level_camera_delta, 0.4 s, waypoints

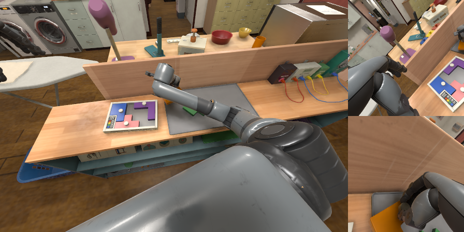R -20 493 522, -7 100 5, 47 -1 88, 15, tips 16 30 123, 25 60 124, 6 62 125, -13 42 57. L -412 177 291, 0 100 1, -10 0 -99, 96, tips 17 13 122, 29 -106 123, 6 -107 125, -18 -107 121. Camera 601, 0 83 56, 100 0 0

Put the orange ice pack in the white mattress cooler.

R458500448498443500486t504534484i499482493m500481491r500500500 L500500500
